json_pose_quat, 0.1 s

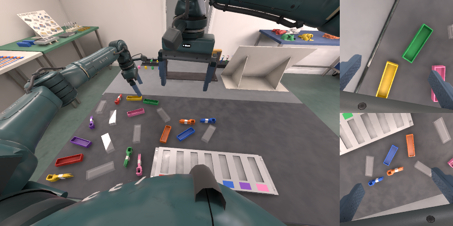R 414 47 275, 0 0 -100, 0 100 0, 110. L 623 307 83, 8 -25 -96, -94 -35 2, 110. Base. Head 13 46. Camera 108 18 467, 68 16 -72, 22 -97 0
{"right": {"position": [0.414, 0.047, 0.275], "rotation": [0.000, 0.000, -1.000, 0.000], "gripper": 0.110}, "left": {"position": [0.623, 0.307, 0.083], "rotation": [0.083, 0.815, -0.564, 0.105], "gripper": 0.110}, "base": [0.000, 0.000, 0.000], "head": [0.226, 0.801]}

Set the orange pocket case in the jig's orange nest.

{"left": {"position": [0.621, 0.322, 0.090], "rotation": [0.034, 0.801, -0.595, 0.050]}}
